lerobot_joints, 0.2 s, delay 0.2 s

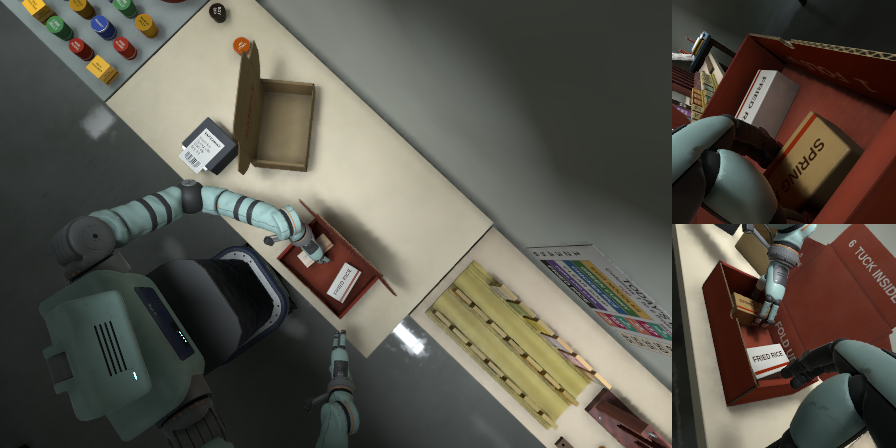R joints -25 104 14 129 117 -31 -20, 366 -306 927, 6 7 -100, 64 77 9, 76, tips 13 -5 104, 18 84 106, 4 84 106. L joints 46 14 -38 92 73 -87 -7, 467 -52 812, 14 2 -99, -10 100 0, 44, tips 13 -11 105, 18 -67 105, 3 -68 105. Torso joints 228. Base. Camera 507 -105 2084, 4 6 -100, 82 -57 0
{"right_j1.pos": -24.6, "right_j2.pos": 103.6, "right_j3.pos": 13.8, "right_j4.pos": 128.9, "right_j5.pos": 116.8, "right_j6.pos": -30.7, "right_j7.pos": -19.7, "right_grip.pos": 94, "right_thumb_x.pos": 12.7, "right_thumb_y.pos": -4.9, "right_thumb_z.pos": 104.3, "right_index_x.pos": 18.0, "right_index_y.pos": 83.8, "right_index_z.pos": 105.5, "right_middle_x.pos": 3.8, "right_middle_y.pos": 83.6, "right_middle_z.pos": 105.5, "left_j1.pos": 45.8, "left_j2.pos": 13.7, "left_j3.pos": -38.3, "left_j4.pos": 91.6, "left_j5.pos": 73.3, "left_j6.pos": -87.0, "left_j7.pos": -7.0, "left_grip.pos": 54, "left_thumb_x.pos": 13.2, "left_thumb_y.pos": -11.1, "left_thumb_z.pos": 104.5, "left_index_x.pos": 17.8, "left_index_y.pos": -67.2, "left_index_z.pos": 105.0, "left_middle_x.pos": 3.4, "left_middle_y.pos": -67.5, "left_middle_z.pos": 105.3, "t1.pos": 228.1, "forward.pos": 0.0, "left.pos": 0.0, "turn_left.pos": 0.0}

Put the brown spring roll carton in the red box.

{"right_j1.pos": -24.4, "right_j2.pos": 103.7, "right_j3.pos": 13.6, "right_j4.pos": 128.8, "right_j5.pos": 117.0, "right_j6.pos": -30.6, "right_j7.pos": -19.9, "right_grip.pos": 94, "right_thumb_x.pos": 12.9, "right_thumb_y.pos": -5.1, "right_thumb_z.pos": 104.1, "right_index_x.pos": 17.9, "right_index_y.pos": 83.7, "right_index_z.pos": 105.5, "right_middle_x.pos": 3.8, "right_middle_y.pos": 83.8, "right_middle_z.pos": 105.5, "left_j1.pos": 45.4, "left_j2.pos": 13.5, "left_j3.pos": -38.6, "left_j4.pos": 90.7, "left_j5.pos": 72.6, "left_j6.pos": -85.7, "left_j7.pos": -8.2, "left_grip.pos": 36, "left_thumb_x.pos": 13.0, "left_thumb_y.pos": -14.6, "left_thumb_z.pos": 104.5, "left_index_x.pos": 17.8, "left_index_y.pos": -65.5, "left_index_z.pos": 105.4, "left_middle_x.pos": 3.4, "left_middle_y.pos": -65.9, "left_middle_z.pos": 105.2, "t1.pos": 228.1, "forward.pos": -0.1, "left.pos": -0.1, "turn_left.pos": 0.0}
